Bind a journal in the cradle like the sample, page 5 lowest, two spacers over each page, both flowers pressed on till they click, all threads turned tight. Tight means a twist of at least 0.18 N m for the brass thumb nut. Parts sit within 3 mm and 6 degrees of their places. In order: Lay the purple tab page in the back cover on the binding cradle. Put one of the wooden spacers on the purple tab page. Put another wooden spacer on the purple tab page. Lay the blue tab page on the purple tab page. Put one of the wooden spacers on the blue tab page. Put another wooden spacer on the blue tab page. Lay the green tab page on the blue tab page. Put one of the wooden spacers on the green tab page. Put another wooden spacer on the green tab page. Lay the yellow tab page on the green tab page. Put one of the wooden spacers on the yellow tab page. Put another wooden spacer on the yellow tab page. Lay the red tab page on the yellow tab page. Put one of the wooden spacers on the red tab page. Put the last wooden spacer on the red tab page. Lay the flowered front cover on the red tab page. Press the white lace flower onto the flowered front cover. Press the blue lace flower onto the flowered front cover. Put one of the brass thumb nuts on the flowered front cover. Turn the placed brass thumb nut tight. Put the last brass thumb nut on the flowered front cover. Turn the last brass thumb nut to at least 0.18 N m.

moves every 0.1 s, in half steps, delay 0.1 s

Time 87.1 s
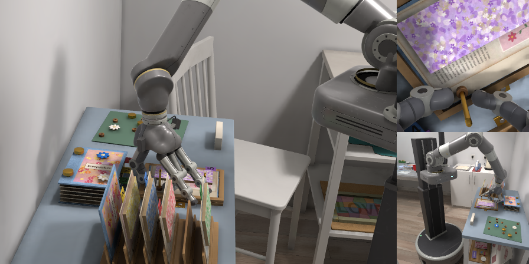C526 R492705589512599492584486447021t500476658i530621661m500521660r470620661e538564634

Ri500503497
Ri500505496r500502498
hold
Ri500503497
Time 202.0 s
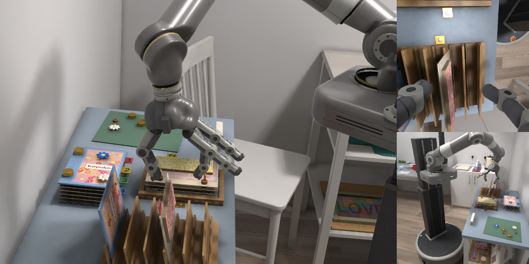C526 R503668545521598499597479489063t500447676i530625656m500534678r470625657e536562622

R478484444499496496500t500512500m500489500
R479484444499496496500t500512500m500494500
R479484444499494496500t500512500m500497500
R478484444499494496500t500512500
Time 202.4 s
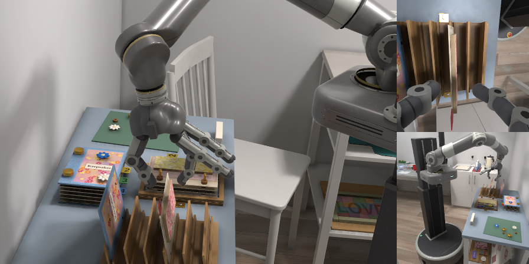C526 R498664533525597499597475493040t500460676i530625656m500523678r470625657e533567609

R477484446499496496500t500513500
R482486453499496496500t500505500m500498500
R486490462499496496500t500502499i500497503m500494498r500498501
R491494477t500504500i500500501m500500499r500500499
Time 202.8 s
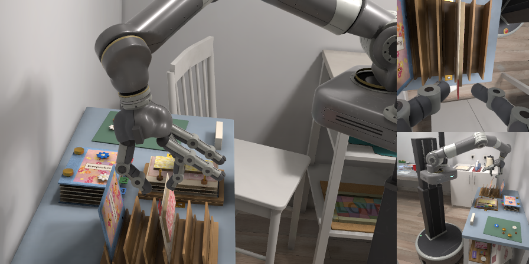C526 R494661521529596500596471497027t500471676i530625656m500521678r470625657e532572597

Rt500503499i500499501m500498499r500500499
Rt500506499i500496503m500495499r500496503
Ri500493506
Rt500503500i500503497m500503501r500502499
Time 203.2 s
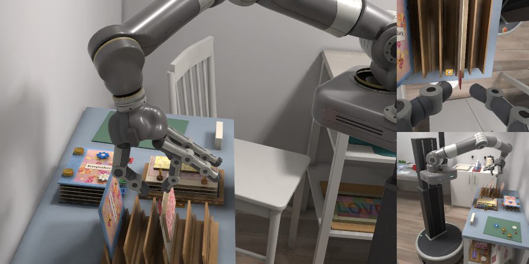C526 R493661520530596500595470498022t500473675i530622660m500518677r470623658e532573596

R502512500t500501501r500503498e494512507
R506524501i500509492r500504497
R508534502i500505496
R508536500i500505496
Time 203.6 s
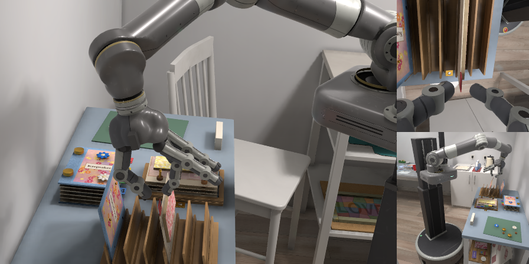C526 R494664520530596500596470498021t500476676i530621660m500521678r470624657e531575597

R508534500
R506528501
R504514501
Ri500502498
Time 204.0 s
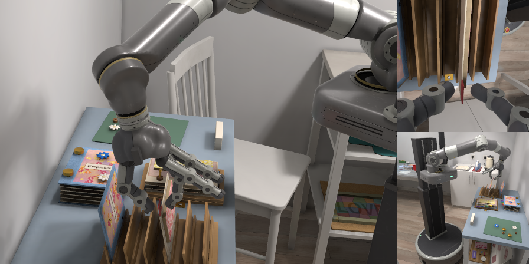C526 R495671520530596500595470498022t500476676i530623658m500521678r470625657e530578597

hold
R502500500t500505500m500495500
Ri500502498
Rt500505500m500495500
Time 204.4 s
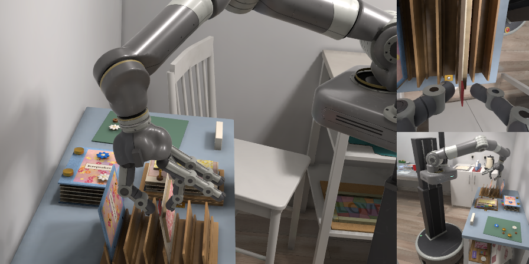C526 R496671520529596500596471498018t500478676i530623659m500519678r470625657e530578597

Rt500505500m500495500
Rt500505500m500495500
Rt500505500m500495500
Rt500505500m500495500
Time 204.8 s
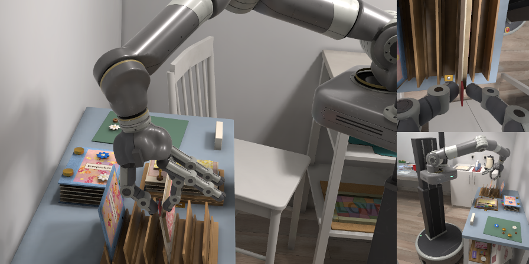C526 R496671520529596500596471498005t500484676i530622659m500513678r470625657e530578597

Rt500505500m500495500
Rt500505500m500495500
Rt500505498i500502498m500493497r500499501
Rt500515493i500499501m500477488r500495504
Rt500524486i500495504m500463476r500493506
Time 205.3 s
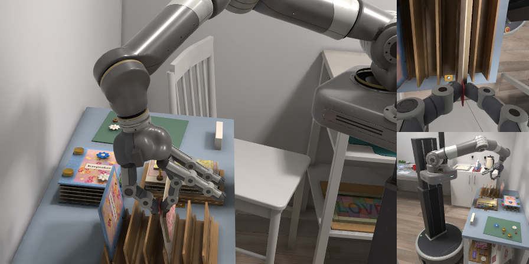C526 R496671520529596500596471498000t500488676i530622659m500509679r470625657e530578597

Rt500526484i500492506m500460473r500493506
Rt500527485i500491507m500460473r500492506
Ri500492506r500492506
Rt500526486i500492505r500492506
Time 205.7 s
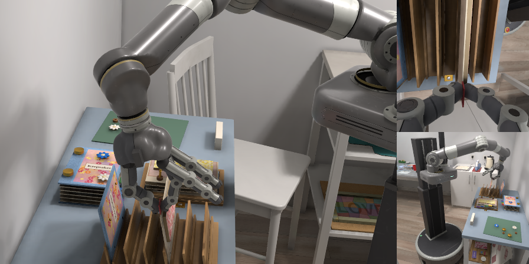C526 R496671520530596500596470498000t500490675i530614666m500508677r470615665e530578597

Ri500494504r500492505
R498490502i500495503r500492505
R494472501i500494503r500493504
R489448502i500495503r500493504
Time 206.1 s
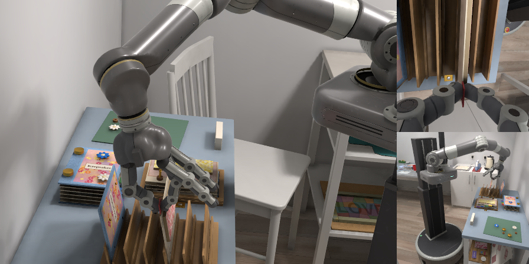C526 R496671520530596500595470498000t500490675i530607671m500508677r470607670e530577597

R484424507498500500500i500495502r500494503
R484416527492502500500i500495502r500495503
R484422562484504500500
R489436588477506501500i500495502r500497501
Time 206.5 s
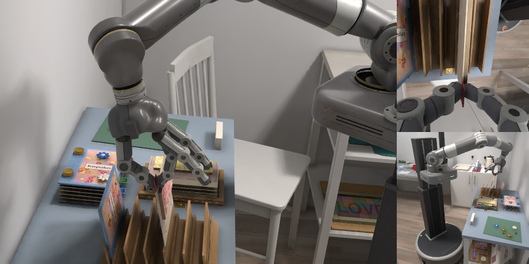C526 R492654524529596495596471498000t500490675i530599674m500508677r470599675e533567606

R493450599473506500500
R497464600472508496500
R496474602473514492500r500498501
R496482603474520488500
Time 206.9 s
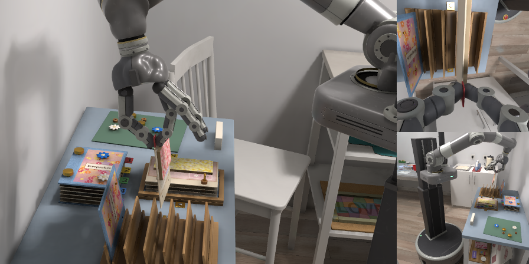C526 R490644545529592474595470498000t500490675i530595676m500508677r470597675e539561636

R497496598475526482500
R499510588478530477500
R499518578481532473500
R499522569483534474500
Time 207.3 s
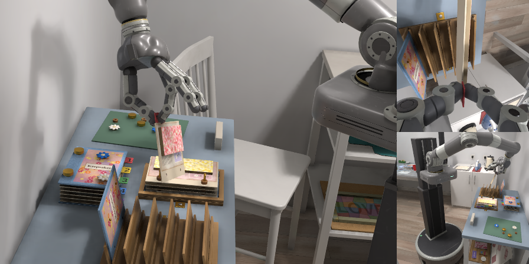C526 R490643565532581452588456485000t500490675i530595676m500508677r470595676e546567658

R501524568485534474500
R502524566486532472500
R502526566486532472500
R502526564485532474500
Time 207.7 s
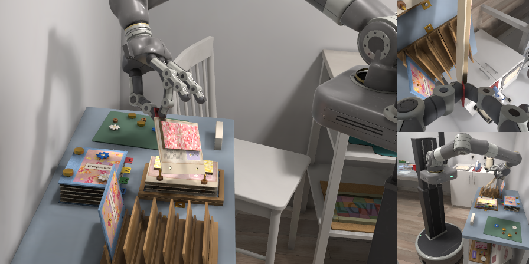C526 R490648580533568434571436470000t500490675i530595676m500508677r470595676e552576672

R502524564485532474500
R502524566485534474500
R502526566486534472500
R504526564486532472500
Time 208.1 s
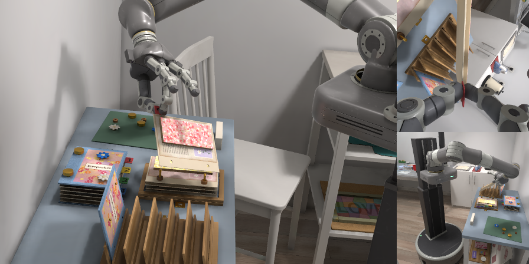C526 R490654594526553419547420462000t500490675i530595676m500508677r470595676e560585684

R502524564485532474500
R502524564485534474500e551544546
R504524564485534474500e552540542
R505530562487532475500
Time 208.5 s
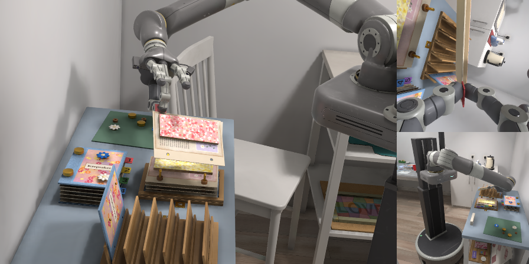C526 R490659608513539409520409463000t500490675i530595676m500508677r470595676e571594694

R504544556489530477500
R502554546490524481500
R502554527494514490500
R500546508
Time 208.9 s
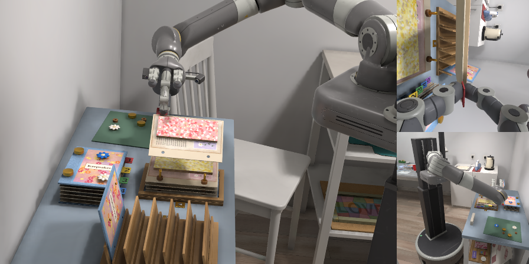C526 R491669620499530405498405470000t500490675i530595676m500508677r470595676e578602698

R500524498500500498500
hold
R502500500500500500500
hold
